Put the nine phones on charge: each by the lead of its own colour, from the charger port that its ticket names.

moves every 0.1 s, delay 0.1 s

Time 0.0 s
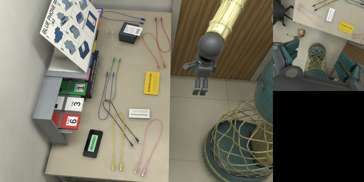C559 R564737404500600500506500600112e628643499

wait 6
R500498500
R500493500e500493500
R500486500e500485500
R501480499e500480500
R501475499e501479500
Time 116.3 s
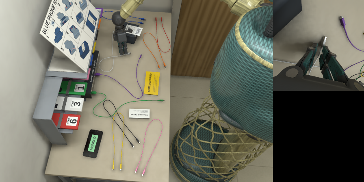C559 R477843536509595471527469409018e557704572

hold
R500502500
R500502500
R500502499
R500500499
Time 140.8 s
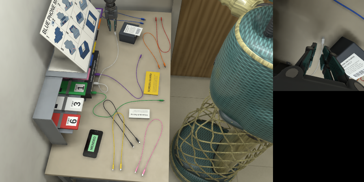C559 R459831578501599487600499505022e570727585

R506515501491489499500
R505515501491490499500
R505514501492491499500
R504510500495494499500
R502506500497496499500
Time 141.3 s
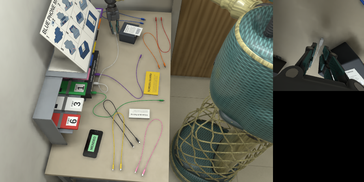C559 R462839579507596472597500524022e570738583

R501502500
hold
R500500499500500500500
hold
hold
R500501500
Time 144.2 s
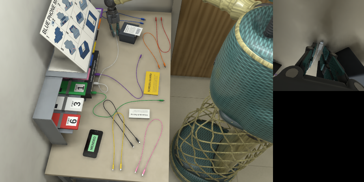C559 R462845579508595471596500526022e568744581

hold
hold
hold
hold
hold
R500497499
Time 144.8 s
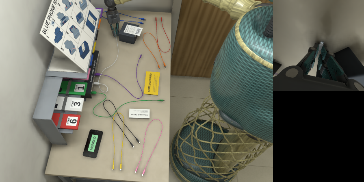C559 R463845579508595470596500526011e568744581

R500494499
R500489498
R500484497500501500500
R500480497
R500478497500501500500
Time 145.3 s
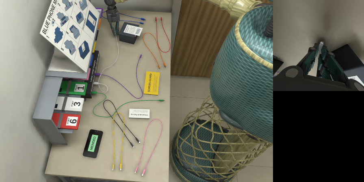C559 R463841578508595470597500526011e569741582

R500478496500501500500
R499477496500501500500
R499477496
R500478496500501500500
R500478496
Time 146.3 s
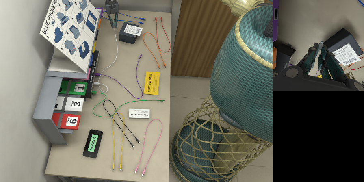C559 R462819572505595469598500518011e574728588

R498498464500513500500
R498499462499513500500
R498500461499513500500
R499500462500513500500
R501499462500514500500
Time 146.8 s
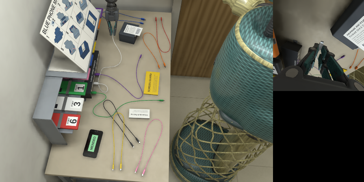C559 R461817553498595469600500495011e575724588

R503498462499514500500
R506499463499513500500
R508500464499513500500
R508499465500513500500
R510500464500514500500
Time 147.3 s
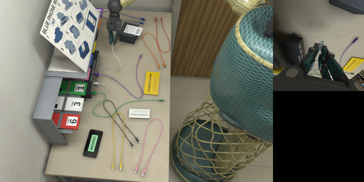C559 R463817533490595470595500469011e575719588

R510500464500514500500
R510499465500513500500
R509499465499513500500
R509500465499514500500
R510500464500514499500
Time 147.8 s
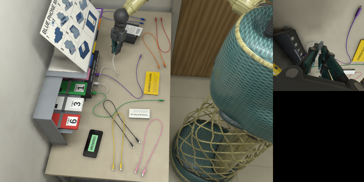C559 R469817514483595474584501446011e572712585

R510499464500513499500
R510499464500513500500
R510500465500514500500
R510500465499514500500
R510500465499513500500
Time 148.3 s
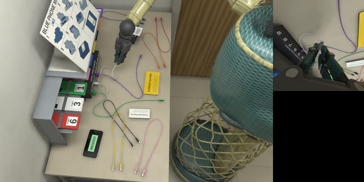C559 R474817494477595479567500426011e564703578

R510499466500513500500
R511500465500514499500
R511500465500514499500
R511500466500514500500
R512499466500513500500
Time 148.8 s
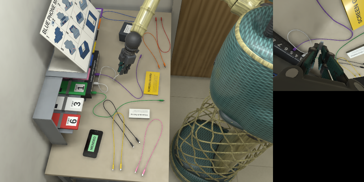C559 R480817475473595486546500411011e554699568

R513499467500513500500
R517500469500514500500
R520501471500514500500
R523500472499513500500e488509487
R525500473499513499500
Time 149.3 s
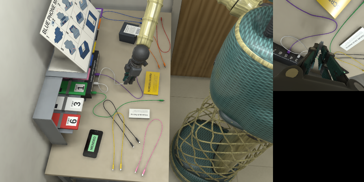C559 R488817458469595493522500402011e545700557

R526500475500514499500
R526500475500514500500
R527500475500513500500
R529501478500513500500
R532500482500514500500
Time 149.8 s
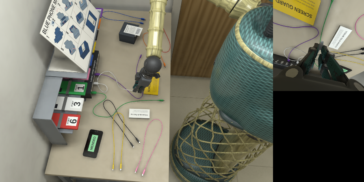C559 R503817444469595501496499400011e538704548

R533500484500514499500
R534501487500513499500
R535501488501513500500
R532502490501512500500
R528505491500510499500
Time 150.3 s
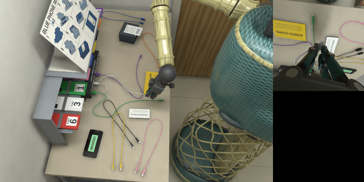C559 R521817436470595509471499404011e533709539

R521509493500508499500
R513512496500505500500
R507515498500503500500
R504516499
R502510499
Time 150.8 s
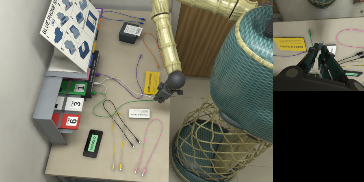C559 R531822433472595513459500409011e529717533

hold
hold
hold
R500508500
R501516500500501500500
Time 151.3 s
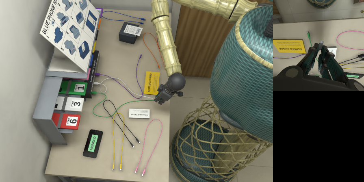C559 R531825433472595513458500409011e529719533

R502519499
R502517499500501500500
R503517499
R503517500500501500500
R502518500
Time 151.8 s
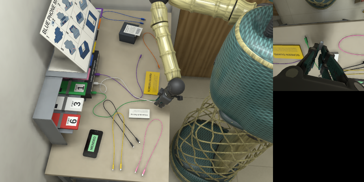C559 R532835432472595513457500410011e528726531

R502517499500501500500
R502515499
R502513499500501500500
R502509499
R501505500
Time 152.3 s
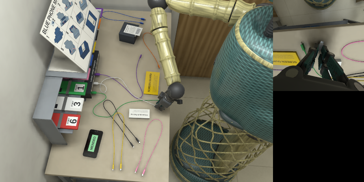C559 R533844432473595514455500411011e528733529

R500502500
hold
hold
R500500500500500500511
hold
hold
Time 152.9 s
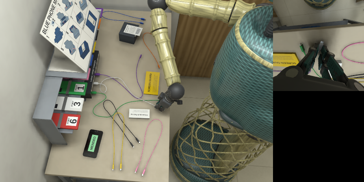C559 R533845432472595514455500411016e528734529

hold
hold
hold
R500498500
R500495500
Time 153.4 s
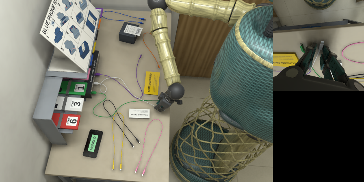C559 R533844432472595514455500411022e528734529

R500492500500500499540
R499489500499500496540
R499488500497500494540
R498490501495500491500
R498493501494500489500
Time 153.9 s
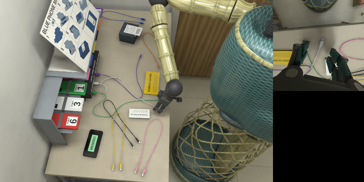C559 R533839432479597511455500411065e529731532

R498494501494500489500
R498495500494500489500
R498497500495500491500
R499499501497500494500
R500499501498500496500
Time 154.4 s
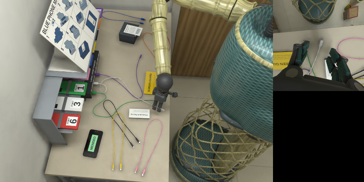C559 R532837433498600501455500410065e533730541

hold
hold
R500500499
hold
hold
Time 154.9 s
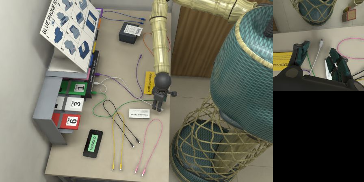C559 R532837433500600500455500411065e534730543

hold
hold
hold
hold
hold
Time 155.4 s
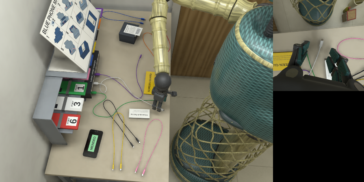C559 R532837433500600500455500411065e534730543

hold
hold
hold
hold
hold
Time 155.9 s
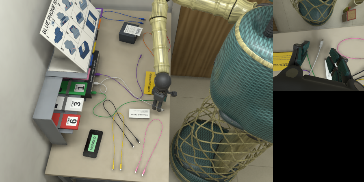C559 R532837433500600500455500411065e534730543

hold
hold
hold
hold
hold
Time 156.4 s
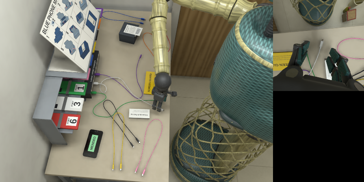C559 R532837433500600500455500411065e534730543

hold
hold
hold
hold
hold
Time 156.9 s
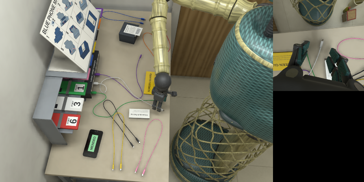C559 R532837433500600500455500411065e534730543

hold
hold
hold
hold
hold
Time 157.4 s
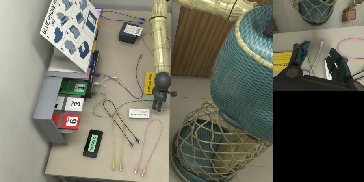C559 R532837433500600500455500411065e534730543

hold
hold
hold
hold
hold
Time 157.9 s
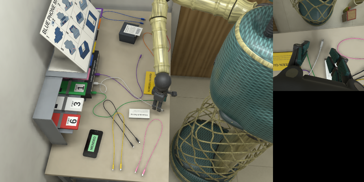C559 R532837433500600500455500411065e534730543

hold
hold
hold
hold
hold
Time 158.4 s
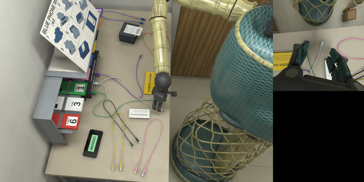C559 R532837433500600500455500411065e534730543

hold
hold
hold
hold
hold
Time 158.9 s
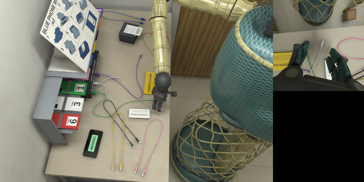C559 R532837433500600500455500411065e534730543

hold
hold
hold
hold
hold
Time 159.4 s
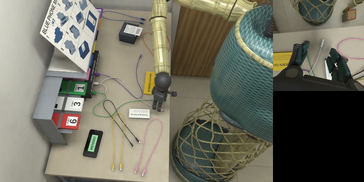C559 R532837433500600500455500411065e534730543

hold
hold
hold
hold
hold
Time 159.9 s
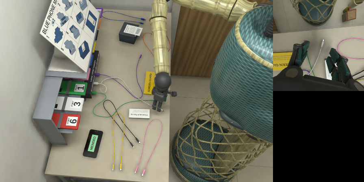C559 R532837433500600500455500411065e534730543

hold
hold
hold
hold
hold
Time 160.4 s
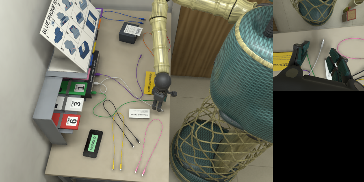C559 R532837433500600500455500411065e534730543

B500500506
B500500521
B500500539
R499500498 B500500553
B500500560
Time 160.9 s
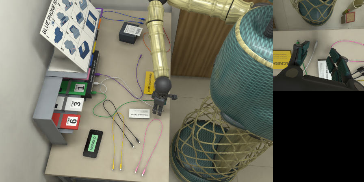C559 R532837424500600500463500407065e527730536

R500500499 B500500560
B500500554
B500500541
B500500524
hold
